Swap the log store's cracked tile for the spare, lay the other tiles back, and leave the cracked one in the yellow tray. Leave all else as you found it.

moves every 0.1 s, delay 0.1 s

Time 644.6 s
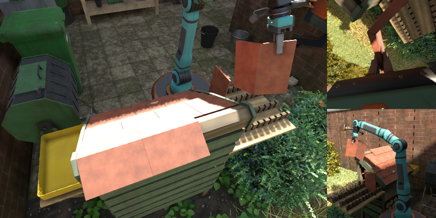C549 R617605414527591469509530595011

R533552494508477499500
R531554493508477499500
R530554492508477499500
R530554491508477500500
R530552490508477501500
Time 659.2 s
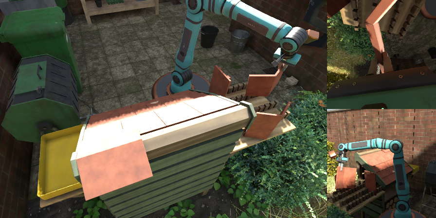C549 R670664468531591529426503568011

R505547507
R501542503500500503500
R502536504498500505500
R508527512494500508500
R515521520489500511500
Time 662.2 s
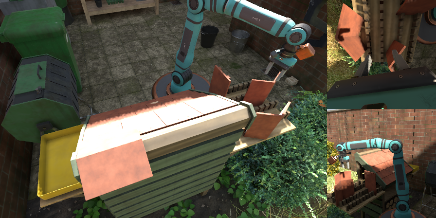C549 R646662449488599495447498585059

R449474455492513507500
R450474454492512508500
R450474454493512508500
R450474454492512507500
R449474454492513507500
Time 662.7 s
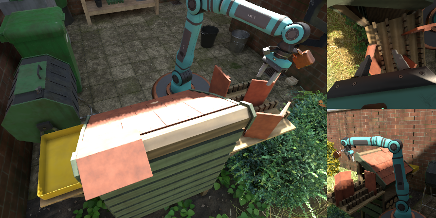C549 R623650427475596487466504594059

R449475453492513507500
R450477452492512507500
R450478451491512507500
R450478451491512508500
R450479450491512508500
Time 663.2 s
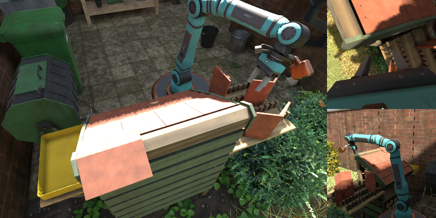C549 R599639404463591482486513598059

R451481450491512508500
R450484450490512508500
R450486449490512508500
R450488449490512508500
R450490449490512508500
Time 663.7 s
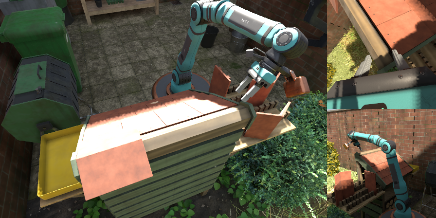C549 R576631380449583479504527596059

R449493449491512508500
R448495450491512508500
R448499451491512508500
R447502453491512508500
R445506454491512508500
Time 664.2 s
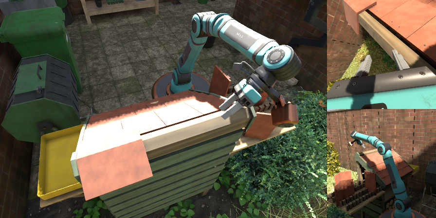C549 R552628355435573480519541589059

R444509456492513507500
R443512459492513507500
R443515462492513507500
R441518466493513507500
R441520469493513506500
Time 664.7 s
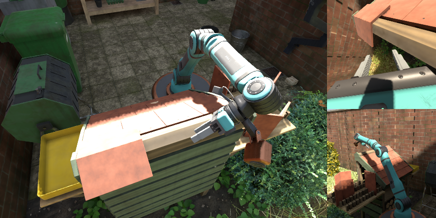C549 R526633334424564486532555577059

R440523472494513506500
R441523477494512506500
R450521483495509505500
R462516490496506503500
R476510495498504502500
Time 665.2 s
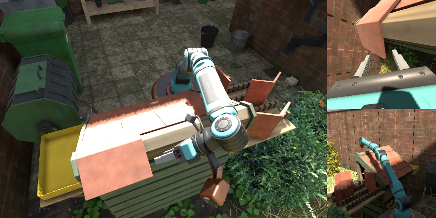C549 R498644321417556497542565563059

R484506499
R491504500
hold
hold
hold
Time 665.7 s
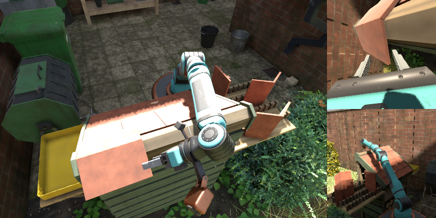C549 R491648319416555499543567561059

R490505501
R479511501499500500500
R471516501
R473515502
R481511502
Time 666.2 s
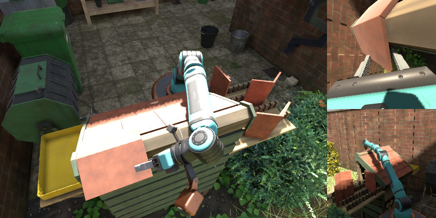C549 R483652319416555498543567560059

R489505502
hold
hold
R499498501
R499498501500500500492
R499499501
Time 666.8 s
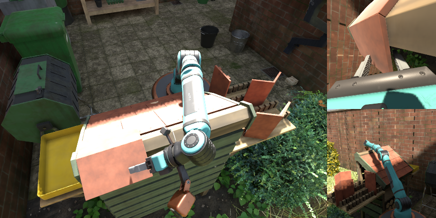C549 R479655319416555498543567560059

hold
hold
R500498502500500500460
R500498502500500500460
R500499503500501499490
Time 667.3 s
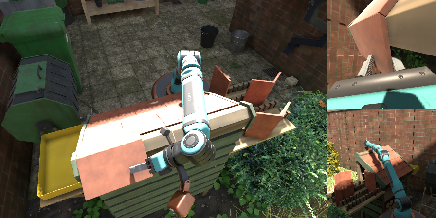C549 R479655318416554498542568560046

R499500503501501497490
R499499503502502497490
R499499503502502497490
R500497504502502496500
R502493504502501494500
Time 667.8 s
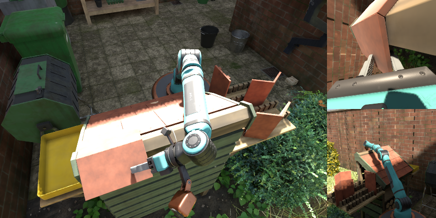C549 R479655318414552496539570560042

R504488505502499494500
R507485506502498494500
R510485507500497498490
R514488508498496502490
R514486508494494504490
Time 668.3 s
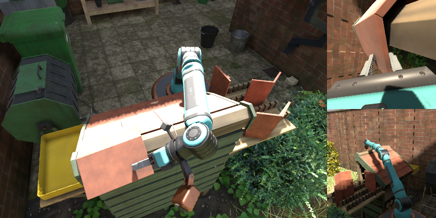C549 R481650319416554492538569562037

R509478507491493502466
R501467506488493500500
R494460506486493498500
R487457507484494497500
R482455508483495498500
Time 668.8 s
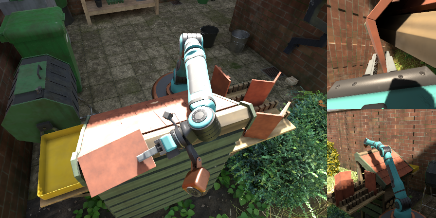C549 R483639320415545472525580554020

R480457509484498495500
R479460511487501489500
R481463512490502484500
R482463514491501482500
R482465516492501482500
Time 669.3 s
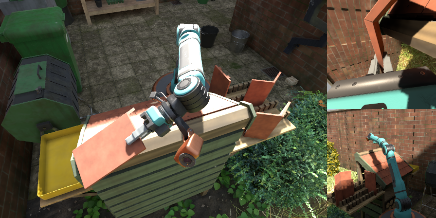C549 R476621324422547458533587537011

R483466516492501482500
R483467517492501483500
R483468518492502484500
R486471517494501488500
R494474515497501493500
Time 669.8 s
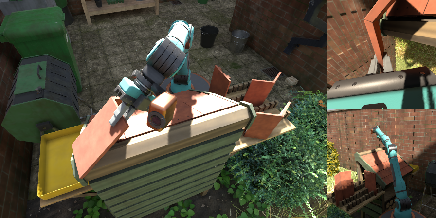C549 R467607331439564453559576527011

R500481511
R501487507500500504500
hold
R500494504
hold
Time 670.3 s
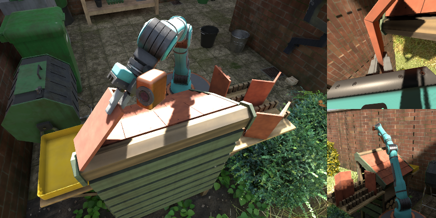C549 R466601334444567451565572524011

R501495504
R506491511501498501500
R516486520502496499500
R533483530505492497500
R549484536507488495500
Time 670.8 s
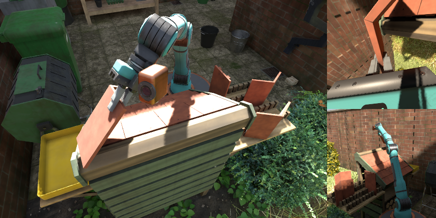C549 R467600336446568450566571525011

R558485539508484492500
R560487540508482491500
R558489543508482492500
R557490545508483493500
R555490548509483493500
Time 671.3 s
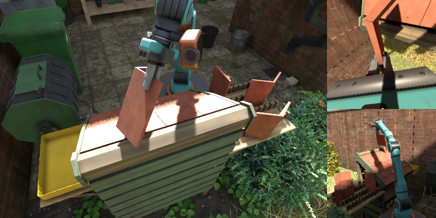C549 R494595355472581449567555550011

R554491550509483493500
R552493551509483494500
R551494553508483495500
R551495554508483496500
R551497553508483496500
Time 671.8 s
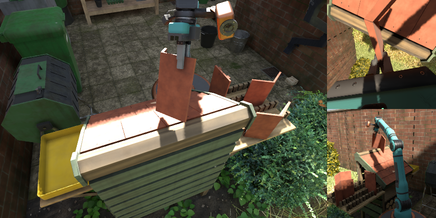C549 R520593378498590457557537574011

R552499552509483496500
R553501551508482496500
R554503549507482497500
R556504546507482497500
R558506542507482497500
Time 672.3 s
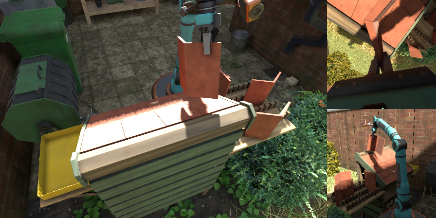C549 R545595402517594470535522591011

R559508538506482497500
R560510535505482498500
R561512533504482498500
R561517530504481499500
R560521528504480499500
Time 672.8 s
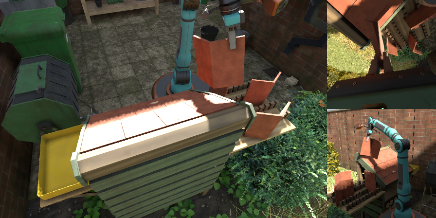C549 R571600419529594484511513598011

R557526527505480500500
R554532525504479500500
R550538525504479500500
R545543524504478501500
R538548523505478501500
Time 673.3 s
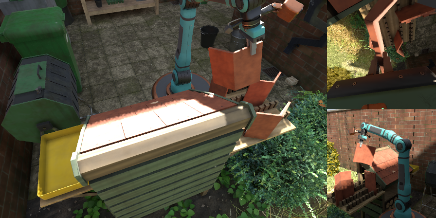C549 R601616432535594501475509596011

R531553522505477501500
R523557522505478501500
R517560522505478502500
R511561522505479502500
R506562521505480501500
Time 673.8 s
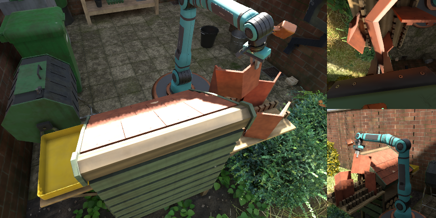C549 R616643443533593519441504581011

R502558518504484501500
R499555515504488501500
R498550509502493502500
R498547505
R500541503
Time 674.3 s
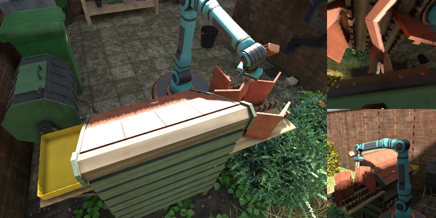C549 R618673450528591532423501564011

R502534505499500504500
R508525513494500507500
R515519521489500511500
R521522528485500511500
R523520528485500509500
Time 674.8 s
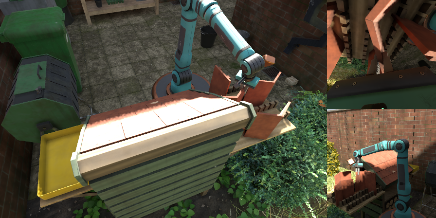C549 R620690455517595525423497563011

R519517524487499506500
R514517517490499503500
R508511510495499500500
R504507504498499498500
hold
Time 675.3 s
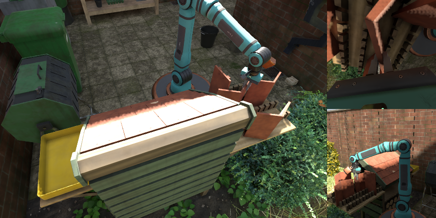C549 R628697465502600506423498564011

hold
hold
R500504499499499496519
R500503499
R500499500
R500489501
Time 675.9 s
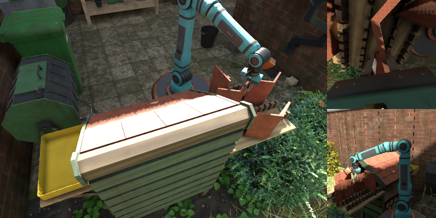C549 R628698464504600506423499564030

R500471502
R499456501501501499540
R494453500503510496540
R489461497505519493521
R485473496506525491500
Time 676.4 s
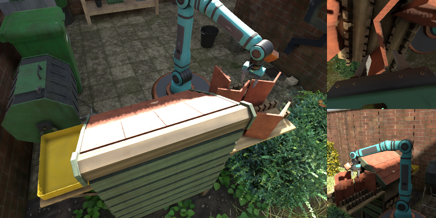C549 R628685464507600507425501566070

R485481495507527491500
R485486495507528491500
R485488495507528491500
R485490495507528491500
R485490495507527490500
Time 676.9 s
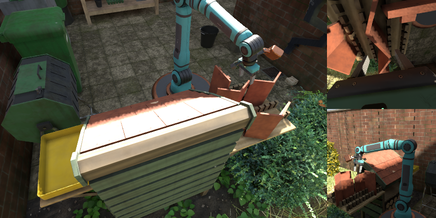C549 R621676461526596511461500592072

R485490494507527490500
R484491493507527491500
R483491493507528491500
R483492493506528491500
R483492493506528491500
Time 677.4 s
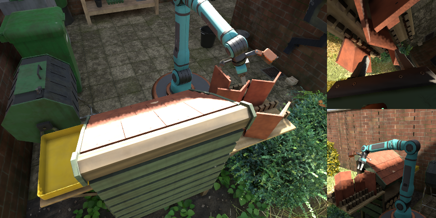C549 R614672457545589507506490599072

R482493492506527491500
R481494492506527491500
R480494491506527491500
R480494491506528491500
R479494490506528491500
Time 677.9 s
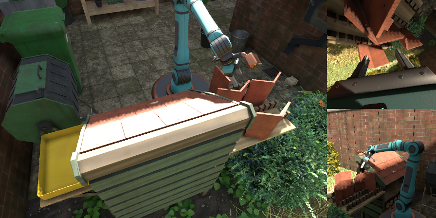C549 R605669453558581492547475585072

R478494491506528491500
R477495491506528491500
R476495491506528491500
R475495490506527491500
R475495490506527490500
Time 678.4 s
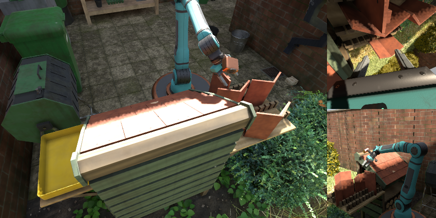C549 R594667448562573472574457552072

R474496490506527490500
R474496490506528490500
R473496490506528491500
R472498490507527491500
R471499489507527490500
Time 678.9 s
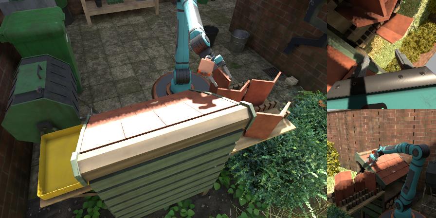C549 R581665442557567452579440510072

R471500488507527489500
R471501489507527489500
R470502489508526489500
R470503488508526489500
R469505487508527489500
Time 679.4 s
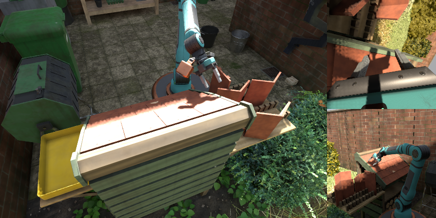C549 R567665437545565438561428469072

R469506487508527489500
R469507486507526489500
R470509486506525489500
R475510487505522490500
R481509489504517492500
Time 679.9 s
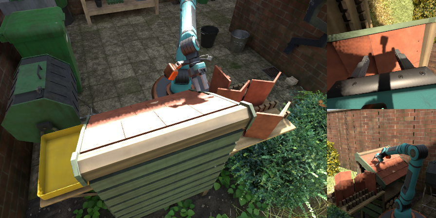C549 R552669430528566430526425439072

R489508492503511495500
R494508494501506498500
R498505497500503499500
R499502499500501500500
hold
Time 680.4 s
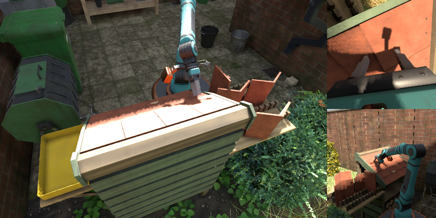C549 R546673425521567429508426433072

hold
hold
hold
R501499500
hold
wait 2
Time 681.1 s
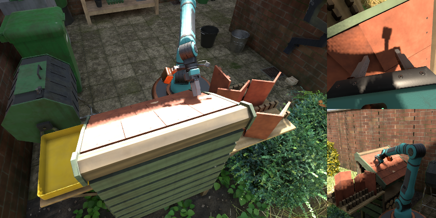C549 R547673425521567429508426433072

R503501495
R504502490
R505500486500501499500
R505496488
R504496490500500500500
R503498493
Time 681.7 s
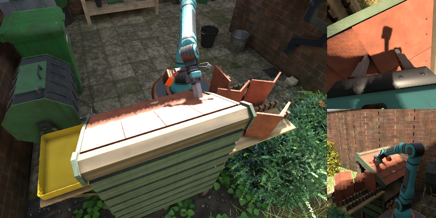C549 R548674421521567429507426433072

R503497493
R503497493
R503496493
R503496495499500499500
R503495495501495495500
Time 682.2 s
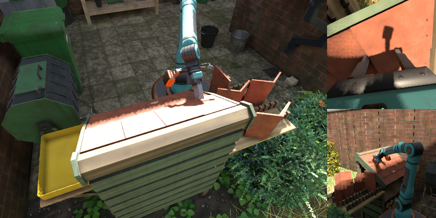C549 R549673418521568430508427432074

R502493496502490490500
R502491497503487487500
R502489498503486485507
R502490498502486485500
R502490498501486485500
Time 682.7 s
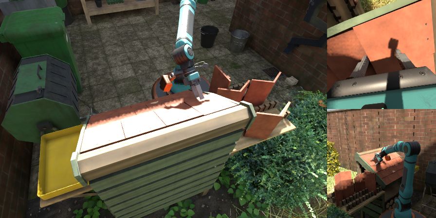C549 R549672418541569440510432428075

R502491498498486486500
R503490499495485488500
R504491500491484493500
R505490501487485497500
R504490502483490498500
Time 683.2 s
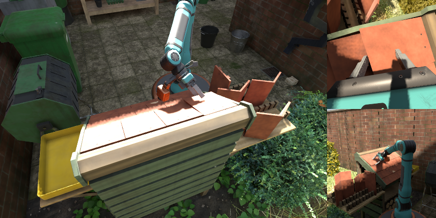C549 R549669419567559455516429431075

R502489503480496496500
R501489503477501494500
R500489503477504494500
R500490503477506495500
R500490502478508495505
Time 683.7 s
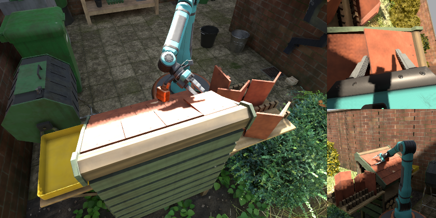C549 R549666422573542446517412455075

R501490501479510496500
R501490500481512496490
R502490500482513496500
R502491499483513496490
R502491497483514496500
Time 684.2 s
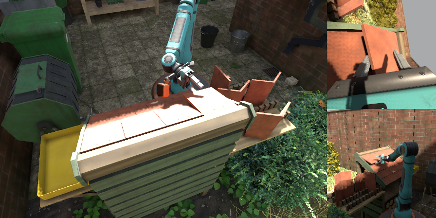C549 R549663423564517425506402483062

R502491495484515495487
R503490493486515494500
R504490491487514494487
R505490490488513495500
R504492490489511495494
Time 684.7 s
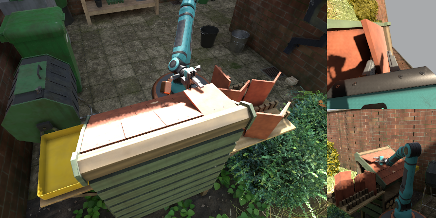C549 R550659420545493411497400506028

R503498493493507496500
R502504495
R502503498499500500477
R501500500499500500500
hold
